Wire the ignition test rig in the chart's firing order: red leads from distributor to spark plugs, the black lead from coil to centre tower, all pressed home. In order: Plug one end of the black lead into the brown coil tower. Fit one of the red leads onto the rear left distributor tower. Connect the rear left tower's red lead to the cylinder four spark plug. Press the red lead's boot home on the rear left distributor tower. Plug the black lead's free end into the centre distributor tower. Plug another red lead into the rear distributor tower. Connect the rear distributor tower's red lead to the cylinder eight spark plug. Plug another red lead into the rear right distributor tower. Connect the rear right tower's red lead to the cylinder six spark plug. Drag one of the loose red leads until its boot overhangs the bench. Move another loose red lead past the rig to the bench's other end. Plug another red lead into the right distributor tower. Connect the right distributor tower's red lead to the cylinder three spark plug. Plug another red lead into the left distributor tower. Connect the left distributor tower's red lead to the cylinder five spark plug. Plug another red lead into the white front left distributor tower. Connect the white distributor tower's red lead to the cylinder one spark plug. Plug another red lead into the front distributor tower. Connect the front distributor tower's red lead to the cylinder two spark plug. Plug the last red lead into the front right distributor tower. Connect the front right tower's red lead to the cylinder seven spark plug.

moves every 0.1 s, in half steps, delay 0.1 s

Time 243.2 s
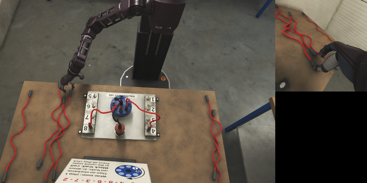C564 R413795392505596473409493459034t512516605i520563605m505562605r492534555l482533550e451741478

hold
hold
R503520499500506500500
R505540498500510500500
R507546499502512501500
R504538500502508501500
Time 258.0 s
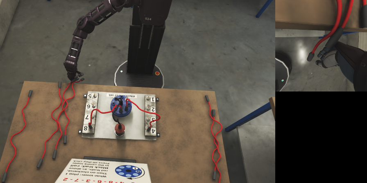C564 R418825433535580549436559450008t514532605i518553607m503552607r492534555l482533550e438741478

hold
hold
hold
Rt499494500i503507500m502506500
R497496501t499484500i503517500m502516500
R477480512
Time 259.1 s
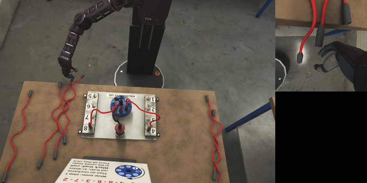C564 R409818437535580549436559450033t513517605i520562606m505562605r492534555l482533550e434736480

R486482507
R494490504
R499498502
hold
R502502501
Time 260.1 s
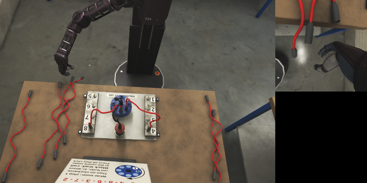C564 R404815438535580549436559450033t513517605i520562606m505562605r492534555l482533550e432734481

hold
hold
hold
hold
R535528491500506491500
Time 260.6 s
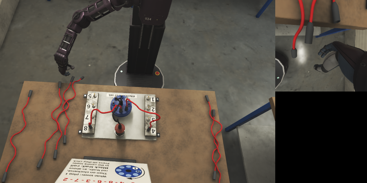C564 R404815438535580549436559450033t513517605i520562606m505562605r492534555l482533550e432734481

R567556482500512480500
R581562477499512478500
R568546476499510482500
R556532479
R543522482
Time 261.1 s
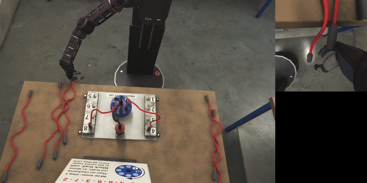C564 R419826434550574545441567455033t513517605i520562606m505562605r492534555l482533550e440743475

R526510490
R513504495
R504502500
R502502501
Rt500499500
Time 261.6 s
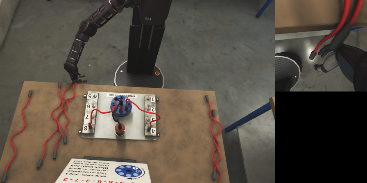C564 R424828432550574545441567455033t513517605i520562606m505562605r492534555l482533550e441744474

hold
hold
hold
hold
hold
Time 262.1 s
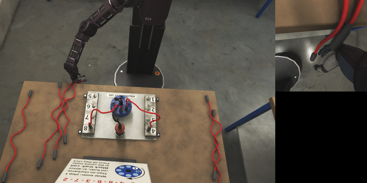C564 R424828432550574545441567455034t513516605i520562606m505562605r492534555l482533550e441744474

hold
hold
R509504495486504496500
R516508490475506493500
R520506489470506493500
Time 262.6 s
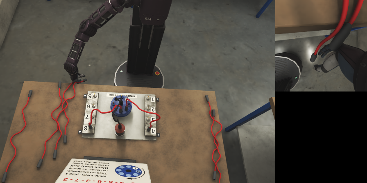C564 R424829431552575540442566453034t513516605i520562606m505562605r492534555l482533550e441745477

R522504490474506495500
R517502492484504497500
R511502496
R505502498498500499500
R503504499
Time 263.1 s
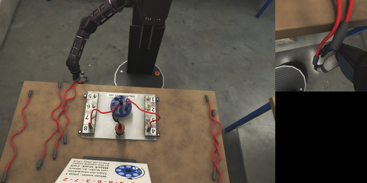C564 R428830429556578527442560445034t513516605i520562606m505562605r492534555l482533550e441746482

R502502501
hold
hold
hold
hold
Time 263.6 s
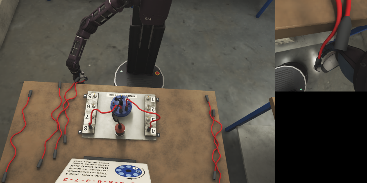C564 R428831429556578527442560445034t513516605i520562606m505562605r492534555l482533550e441746482

hold
R501492503513500495500
R502486505527500493500
R510484502533500491500
R516488498527498493500
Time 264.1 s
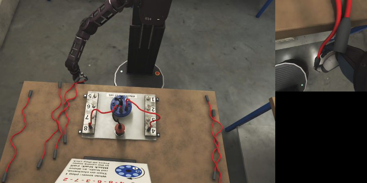C564 R428829430558574533444566450034t513516605i520562606m505562605r492534555l482533550e442746478

R515494496518498495500
hold
R504500500
R504502502
hold
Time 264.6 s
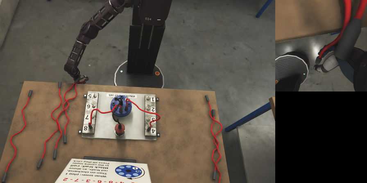C564 R430828429561567543447574459034t513516605i520562606m505562605r492534555l482533550e444746471

hold
hold
hold
hold
hold
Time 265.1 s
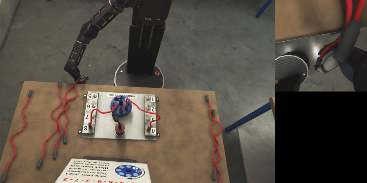C564 R430828429561567543447574459034t513516605i520562606m505562605r492534555l482533550e444746471

hold
hold
hold
R501500503
R499502502
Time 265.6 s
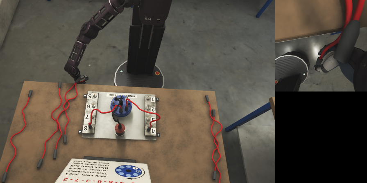C564 R430828430561567543447574459034t513516605i520562606m505562605r492534555l482533550e444746471

R497506503501500498500
hold
hold
hold
hold
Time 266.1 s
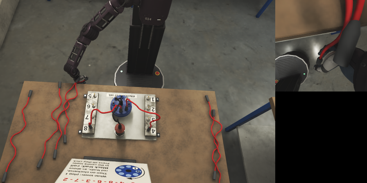C564 R430829430561566543448575459034t513516605i520562606m505562605r492534555l482533550e445746469

hold
hold
Rt501508500i497493500m498492500
Rt501517500i498493501m497492502
Ri499492501m498492502
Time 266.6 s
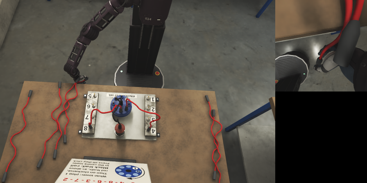C564 R430829430561566543448575459027t513520605i519559606m504558606r492534555l482533550e445746469

Ri500492500m500490499
Rt500508499i499491499m501488497
Rt500511497i499490498m501487496
Rt500517495i499490498m501487495
Rt500523492i499489498m501486494
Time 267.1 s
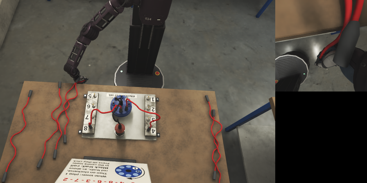C564 R430829430561566543448575459012t514527606i518551607m503551607r492534555l482533550e444746469

Rt499526490i499490497
Rt498527489
hold
hold
hold
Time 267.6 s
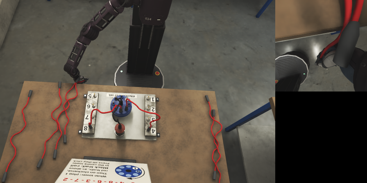C564 R430829430561566543448575459010t513528606i518550607m503551608r492534555l482533550e444746469

hold
hold
hold
hold
hold
hold
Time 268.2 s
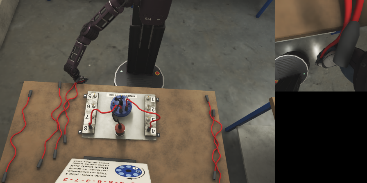C564 R430829430561566543448575459010t513528606i518551607m503552608r492534555l482533550e444746469

hold
hold
R503486523495500502500
R502470545492500503500e454474591
R501440551487498505500
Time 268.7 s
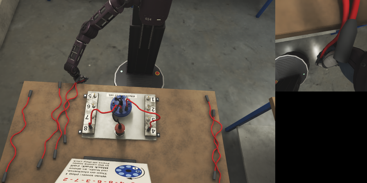C564 R430828432560568542447574458010t513529606i518551607m503552608r492534555l482533550e443746472

R503416537484496506500
R503396517483494508500
R503390503481494507500
R501388492481494509500
R500390485478494510500e467404533
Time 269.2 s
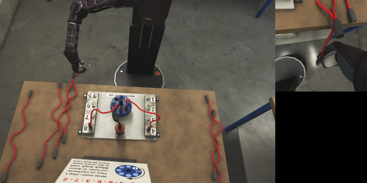C564 R429806438554577534444563446008t513531605i518549607m503553609r492534555l482533550e428727494

R498390479478492510500e485442537
R493392477480492511500e500478544
R483394475480494511500t496505499e506498540
R476396471479494512500t496507498e506502531
R468400470481494513500t497510497e504502520
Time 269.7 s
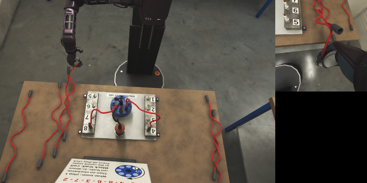C564 R426780432544587522443546432009t511528606i518548606m503552608r492534555l482533550e424714503

R463402470481494513500t499517494e501498507
R460406467482494511500t501522492i499495498m501487494
R459412468484496510500t502525490
R465420471487496509500e492480488
R471430476490498508500
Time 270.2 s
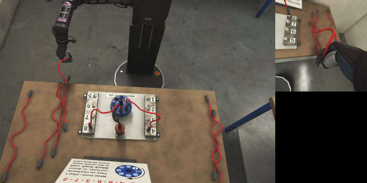C564 R416757424534593510442529424009t509529605i518549606m504553609r492534555l482533550e425713505

R483454484493498506500
R491476491
hold
R500500500
hold
